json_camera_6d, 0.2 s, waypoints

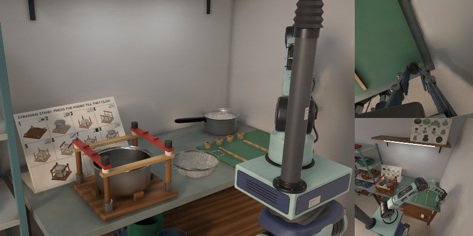R 566 91 1766, 4 94 34, 89 -19 41, 24. Base. Camera 1551, 1 -95 -32
{"arm": {"position": [0.566, 0.091, 1.766], "rotation": [-0.452, -0.291, 0.843, 0.891, -0.187, 0.413], "gripper": 0.024}, "base": [0.000, 0.000, 0.000]}

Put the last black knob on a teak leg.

{"arm": {"position": [0.566, 0.087, 1.765], "rotation": [-0.452, -0.290, 0.844, 0.891, -0.194, 0.410], "gripper": 0.000}, "base": [0.000, 0.000, 0.000]}
